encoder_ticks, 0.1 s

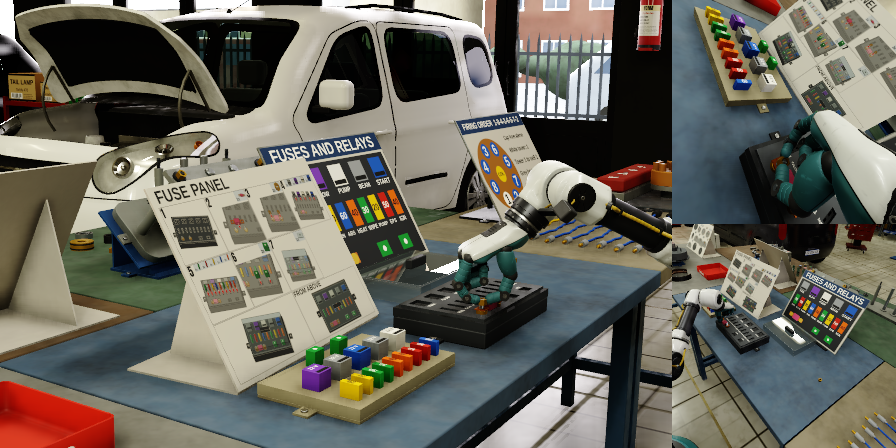R joints 24 7 93 4 -74 5, 574 -276 58, 7 1 -100, 99 -8 7, 2, tips 17 33 107, 20 57 108, 6 45 63, -10 43 56, -22 41 51. Torso joints 398. Base. Camera 1089 1041 457, -21 -96 -19, -98 21 1
2316,2124,3104,2097,1202,2104,2,17,33,107,20,57,108,6,45,63,-10,43,56,-22,41,51,398,0,0,2048

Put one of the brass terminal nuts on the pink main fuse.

2316,2085,3091,1982,1204,2209,0,19,39,104,20,49,102,6,45,62,-11,42,56,-21,41,51,398,0,0,2048
